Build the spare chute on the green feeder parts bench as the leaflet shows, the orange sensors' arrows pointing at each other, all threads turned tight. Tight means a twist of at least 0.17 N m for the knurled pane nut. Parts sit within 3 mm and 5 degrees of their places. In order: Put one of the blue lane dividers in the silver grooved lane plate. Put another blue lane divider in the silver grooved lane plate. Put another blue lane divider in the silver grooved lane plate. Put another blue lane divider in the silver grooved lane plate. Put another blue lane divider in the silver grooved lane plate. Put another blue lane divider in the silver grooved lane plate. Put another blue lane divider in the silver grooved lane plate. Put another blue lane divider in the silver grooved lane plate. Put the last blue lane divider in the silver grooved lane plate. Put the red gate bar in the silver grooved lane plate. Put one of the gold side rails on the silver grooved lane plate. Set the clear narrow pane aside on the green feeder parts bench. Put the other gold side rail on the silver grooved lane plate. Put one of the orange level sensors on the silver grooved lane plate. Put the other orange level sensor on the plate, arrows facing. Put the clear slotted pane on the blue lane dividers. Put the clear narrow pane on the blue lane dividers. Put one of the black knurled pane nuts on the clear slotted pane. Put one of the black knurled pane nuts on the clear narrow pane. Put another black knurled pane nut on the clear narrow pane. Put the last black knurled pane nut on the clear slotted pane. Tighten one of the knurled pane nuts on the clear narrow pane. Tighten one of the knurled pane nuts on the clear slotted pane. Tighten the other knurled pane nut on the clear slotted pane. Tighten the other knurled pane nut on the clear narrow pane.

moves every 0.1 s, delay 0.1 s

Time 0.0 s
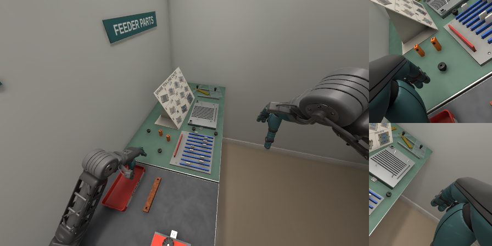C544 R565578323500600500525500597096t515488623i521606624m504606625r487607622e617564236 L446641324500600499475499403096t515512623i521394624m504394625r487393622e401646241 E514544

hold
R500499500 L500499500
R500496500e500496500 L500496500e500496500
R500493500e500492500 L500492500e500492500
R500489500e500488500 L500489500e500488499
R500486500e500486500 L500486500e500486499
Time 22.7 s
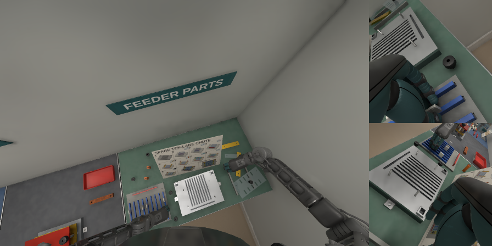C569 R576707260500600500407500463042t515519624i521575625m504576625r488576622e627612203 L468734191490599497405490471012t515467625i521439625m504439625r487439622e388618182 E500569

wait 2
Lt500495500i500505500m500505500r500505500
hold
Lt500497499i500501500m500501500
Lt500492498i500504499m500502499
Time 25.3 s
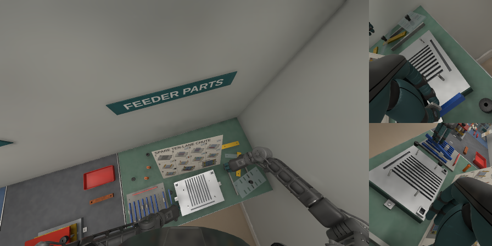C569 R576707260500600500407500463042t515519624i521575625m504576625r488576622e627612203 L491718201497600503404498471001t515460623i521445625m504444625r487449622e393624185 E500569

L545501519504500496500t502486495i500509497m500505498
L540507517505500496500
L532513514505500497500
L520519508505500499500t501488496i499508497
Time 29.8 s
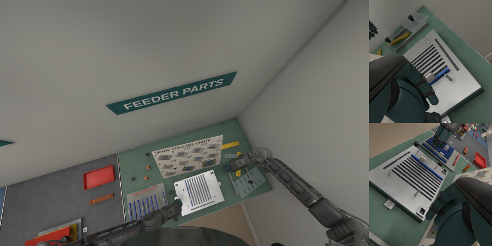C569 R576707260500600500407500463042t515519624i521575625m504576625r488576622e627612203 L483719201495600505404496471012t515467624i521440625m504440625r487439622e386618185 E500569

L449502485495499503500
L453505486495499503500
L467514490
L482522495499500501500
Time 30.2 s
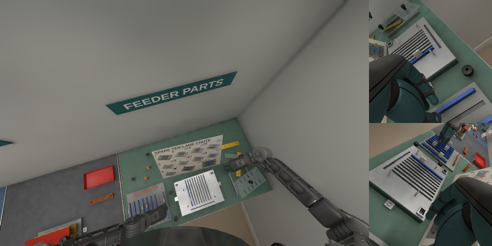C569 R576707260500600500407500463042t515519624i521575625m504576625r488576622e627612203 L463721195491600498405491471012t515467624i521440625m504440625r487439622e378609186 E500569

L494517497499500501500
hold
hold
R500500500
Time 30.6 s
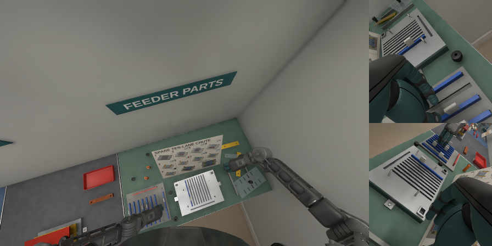C569 R576707260500600500407500463042t515519624i521575625m504576625r488576622e627612203 L460726194490599497405490471012t515467624i521440625m504440625r487439622e379610185 E500569

L501501499
L502504494
L504508488
L504511487
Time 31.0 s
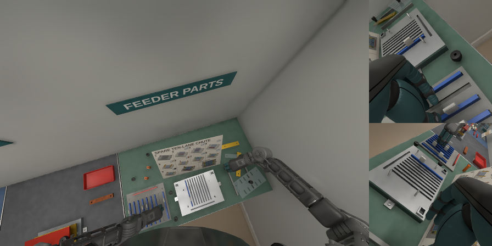C569 R576707260500600500407500463042t515519624i521575625m504576625r488576622e627612203 L460727193490599497405490471012t515467624i521440625m504440625r487439622e381611183 E500569

L503513491
L501513495
L501512497
L501508500
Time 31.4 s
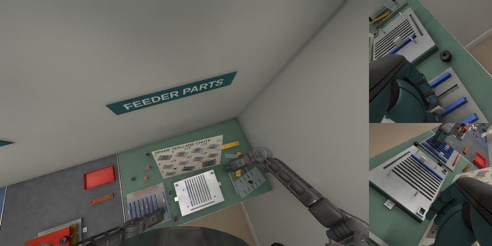C569 R576707260500600500407500463042t515519624i521575625m504576625r488576622e627612203 L461733189490599497405489471012t515467624i521440625m504440625r487439622e384614180 E500569

hold
hold
hold
Lt500495500i500505500m500505500r500505500
hold
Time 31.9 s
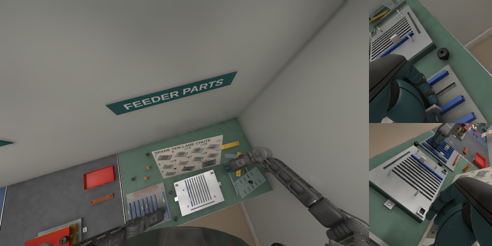C569 R576707260500600500407500463042t515519624i521575625m504576625r488576622e627612203 L462734189490599497405490471011t515467624i521440625m504440625r487439622e385615180 E500569

Lt500498499i500502499m501500500
Lt501492497i500504498m500501499
Lt501487495i499507497m500503498r500503500
Lt502484495i499509497m500505498r500505500
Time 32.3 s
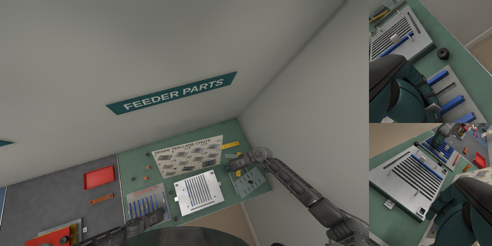C569 R576707260500600500407500463042t515519624i521575625m504576625r488576622e627612203 L462734189490599497405490471002t515461623i521444625m504443625r487444622e385615180 E500569

L500499500i499510497
L500493500e495496504
L500484500e490492505
L499474500t501488495e485486504
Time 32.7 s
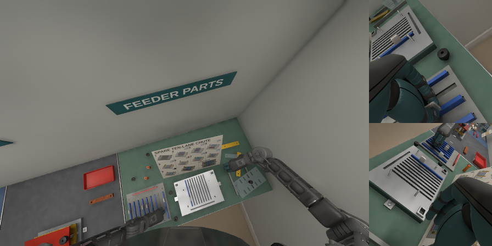C569 R576707260500600500407500463042t515519624i521575625m504576625r488576622e627612203 L462731189490599497405490471000t515459623i520444625m504443625r487449622e383613181 E500569

L500468499e484483503
L500469499t501489496e485483503
L501475500i500509496e489486503
L501485500
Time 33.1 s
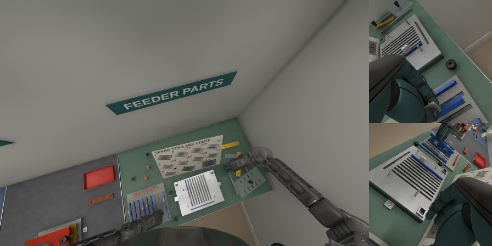C569 R576707260500600500407500463042t515519624i521575625m504576625r488576622e627612203 L461720189490599497405489471000t515460623i520445625m504444625r487449622e377606183 E500569

hold
Lt502488496
L500500500t502487495
L502500501
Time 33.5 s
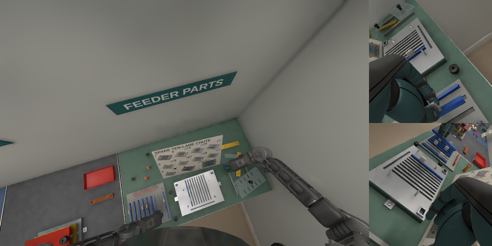C569 R576707260500600500407500463042t515519624i521575625m504576625r488576622e627613203 L462718189490599497405489471001t515460623i521445625m504443625r487449622e376606183 E500569

L513500505501500499500i499510496
L527500511501499498500
L540500516501499497500
L547500520501499496500
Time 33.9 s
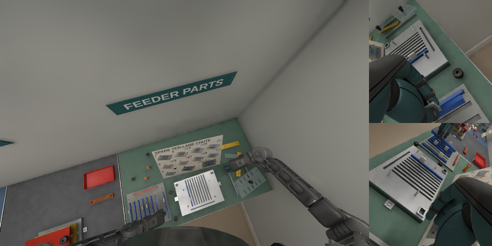C569 R572711261500600500407500462042t515519624i521575625m504576625r488576622e624616204 L465722192492600498405492470000t515459623i521445625m504443625r487449622e377615183 E500569

L551500521501499496500
L551500521501499496500
L550500521502499497500
L550500521502499497500
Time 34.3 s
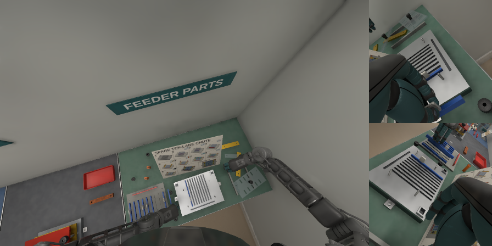C569 R576707260500600500407500463042t515519624i521575625m504576625r488576622e627613203 L490718201497600499405497469000t515459623i521445625m504443625r487449622e392624186 E500569

L551499520501499496500
L549501521501499496500e534524512
L545506519502499497500e535521510
L539512516503499498500e535517505
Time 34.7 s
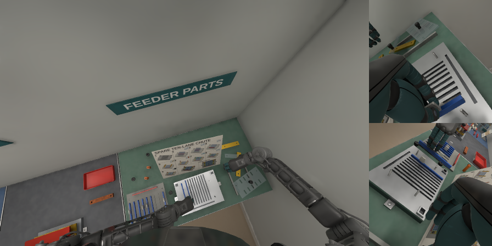C569 R576707260500600500407500463042t515519624i521575625m504576625r488576622e627613203 L511718210502600502405503468000t515459623i521445625m504443625r487449622e407634190 E500569

L525519509504499499500e529511499
L510522504504500500500e520506495
L501516501503500500500e510502495
L500506500
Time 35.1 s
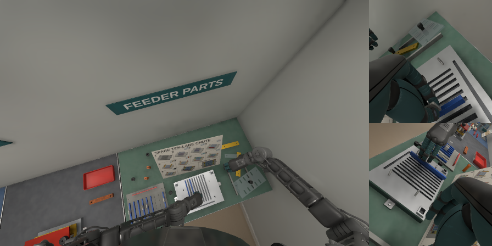C569 R576707260500600500407500463042t515519624i521575625m504576625r488576622e627612203 L520726213503600507406505467000t515459623i521445625m504443625r487449622e416637189 E500569

hold
hold
hold
L500504500501501499500
L499508499502501498500
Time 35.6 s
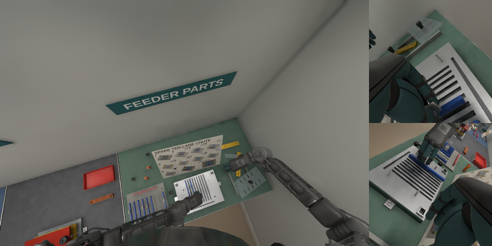C569 R576707260500600500407500463042t515519624i521575625m504576625r488576622e627612203 L520726213503600508406506467000t515459623i521445625m504443625r487449622e417637188 E500569

L499509499501501498500
L500507499
L501504500
L501503498
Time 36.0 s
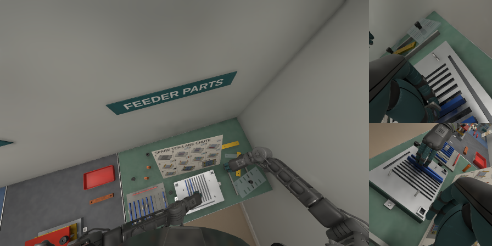C569 R576707260500600500407500463042t515519624i521575625m504576625r488576622e627612203 L520730213506599509405508468000t515459623i521445625m504443625r487449622e418637188 E500569

L500502498498500499500
L499502500
L499503502498500499500
L500503501497500500500
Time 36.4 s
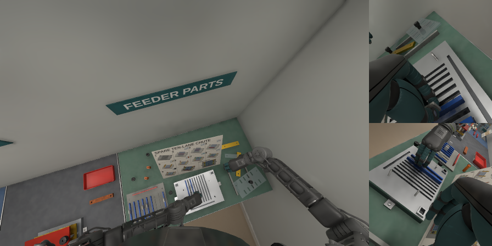C569 R576707260500600500407500463042t515519624i521575625m504576625r488576622e627612203 L520731213507600507406509468000t515459623i520445625m504443625r487449622e418637189 E500569

L500502501498500500500
hold
hold
hold
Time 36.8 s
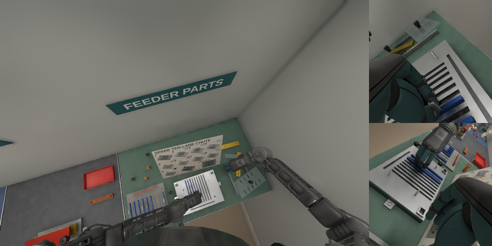C569 R576707260500600500407500463042t515519624i521575625m504576625r488576622e627612203 L520731213507600505406508468000t515459623i521445625m504443625r487449622e417638191 E500569

Lt501491497i500508498
Lt500497499i500503499m500501499
Lt500501500i500499500m500499500r500499500
Lt500503500i500497500m500497500r500496500
Lm500497500
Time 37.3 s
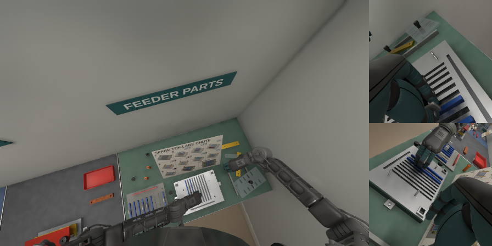C569 R576707260500600500407500463042t515519624i521575625m504576625r488576622e627612203 L520731213507600505406508468004t515461624i521443625m504442625r487448622e417638191 E500569

Lr500498500
Lt500502500i500499500r500493500
Lt500503501i500499500
Li500499500
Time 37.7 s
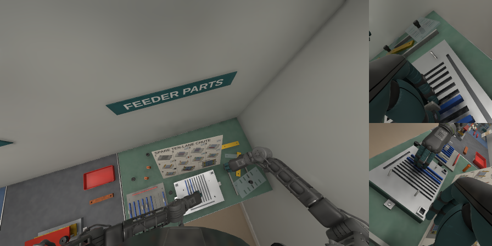C569 R576707260500600500407500463042t515519624i521575625m504576625r488576622e627612203 L520732213507600505406508468009t514464624i521441625m504440625r487441622e418638191 E500569

Lt500502501i500499500
Li500499500
Lt501501500
L500497500
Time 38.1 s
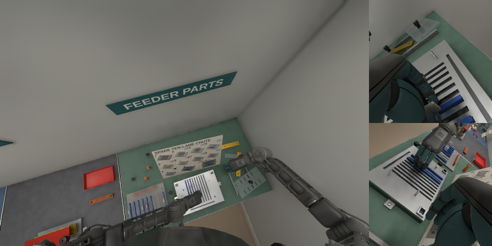C569 R576707260500600500407500463042t515519624i521575625m504576625r488576622e627612203 L520732213507600505406508468011t515466625i521440625m504440625r487439622e418638191 E500569

L500486500
L497475499
L484472495499500501500
L468476490499500502500
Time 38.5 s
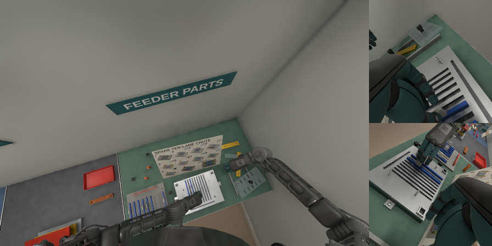C569 R576707260500600500407500463042t515519624i521575625m504576625r488576622e627612203 L518723212507600504406508468012t515467624i521440625m504440625r487439622e411635190 E500569

L455486486499501503500
L449495484498501504500
L447500484498501504500
L447500484498501504500
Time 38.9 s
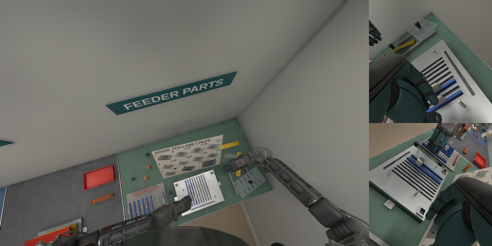C569 R576707260500600500407500463042t515519624i521575625m504576625r488576622e627612203 L495719205501600502405502469012t515467624i521440625m504440625r487439622e395626188 E500569

L447500483498501504500
L446500484498500504500
L446501483498500504500
L447501483498501504500e474471499
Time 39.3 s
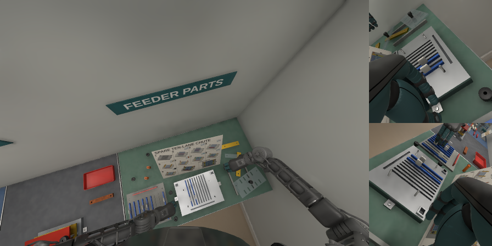C569 R576707260500600500407500463042t515519624i521575625m504576625r488576622e627612203 L475720199496600499405496470012t515467624i521440625m504440625r487439622e382614186 E500569

L447502483499501504500e476471499
L450504485499501504500e482474497
L464514488499500503500
L481522494499500502500
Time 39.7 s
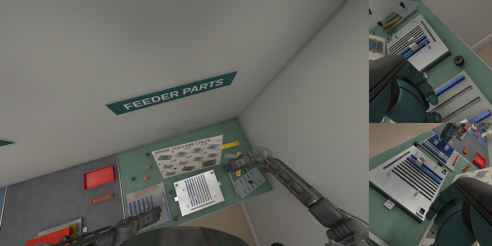C569 R575707260500600500407500463042t515519624i521575625m504576625r488576622e627612203 L454722193491600497405491471012t515467624i521440625m504440625r487439622e375604184 E500569

L494518497
hold
hold
hold
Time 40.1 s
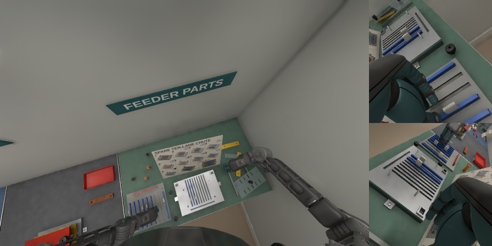C569 R576707260500600500407500463042t515519624i521575625m504576625r488576622e627613203 L453727192490599497405490471012t515467624i521440625m504440625r487439622e377607183 E500569

L502504494
L503508489
L504511487
L503513491
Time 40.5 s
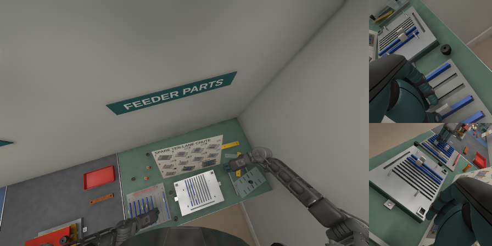C569 R576707260500600500407500463042t515519624i521575625m504576625r488576622e627612203 L454729188490599497405490471012t515467624i521440625m504440625r487439622e379608180 E500569

L502513495
L501512498
L500507500
L500503500
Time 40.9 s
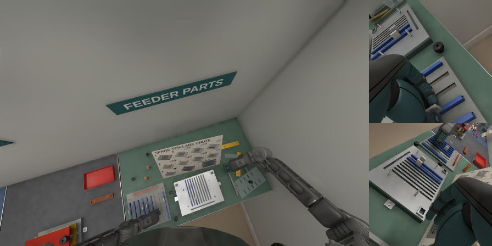C569 R576707260500600500407500463042t515519624i521575625m504576625r488576622e627612203 L454734187490599497405490471012t515467624i521440625m504440625r487439622e383611178 E500569

hold
hold
Lt500495500i500505500m500504501r500505500
hold
Lt500499500i500501500m501500500
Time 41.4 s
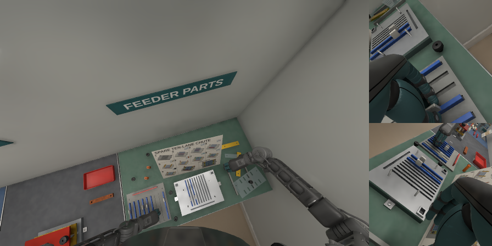C569 R576707260500600500407500463042t515519624i521575625m504576625r488576622e627613203 L454734187490599497405490471005t515463625i521443626m504443626r487443622e383611178 E500569

Lt500494498i500503499m500502499
Lt501489497i500506498m500503499
Lt501484494i499509497m500505498r500505500
L500499500t501485494i499510496m500505498
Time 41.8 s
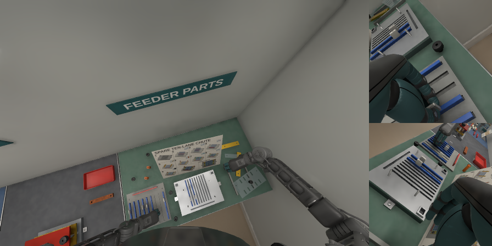C569 R576707260500600500407500463042t515519624i521575625m504576625r488576622e627612203 L455734187490599497405490471001t515460624i521444625m504443625r487445622e383611178 E500569

L500493500t501487495
L500485500t501489496i500509497
L499475500
L500468499t501490496m501504498
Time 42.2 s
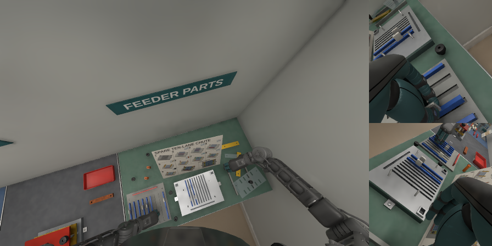C569 R576707260500600500407500463042t515519624i521575625m504576625r488576622e627612203 L454728187490599497405490471000t515459623i521444625m503444625r487449622e379607179 E500569

L500468499t501491497i499508497
L500474500t501492497i499506497
L501485501i499506498m500503499
L500495500i500506498
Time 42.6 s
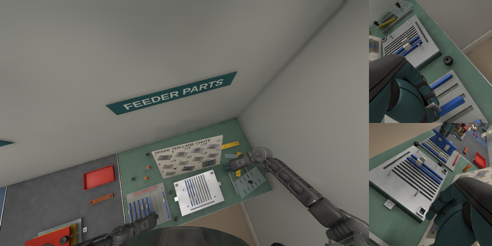C569 R576707260500600500407500463042t515519624i521575625m504576625r488576622e627612203 L454718187490599497405490471001t515460623i521444625m504444625r487449622e374601180 E500569

Lt501490496i500508497m500504498
Lt501490497
Lt501491497
Lt501490497
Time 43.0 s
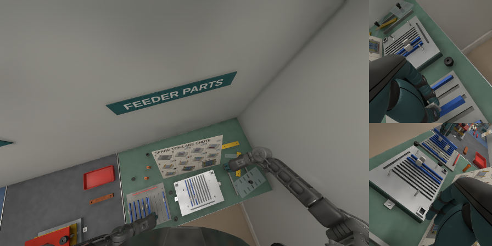C569 R576707260500600500407500463042t515519624i521575625m504576625r488576622e627612203 L454718187490599497405490471001t515460624i521445625m504444625r487449622e374601180 E500569

L507500503
L518500507501500499500
L531500512501500498500
L541500516501500497500t501491497i499506498
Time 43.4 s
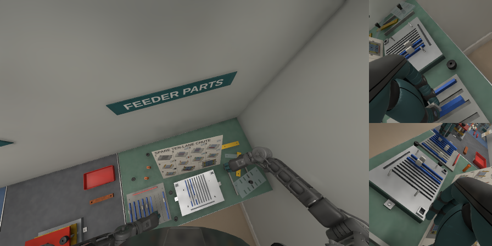C569 R576707260500600500407500463042t515519624i521575625m504576625r488576622e627613203 L461718189491600498405491471001t515460624i521445625m504444625r487449622e377605181 E500569

L546500519501499497500t501492497
L547500518501499497500m500503498
L547500518501500497500t501493498i500506498m500503499e523529508
L547500519502500497500e525529509
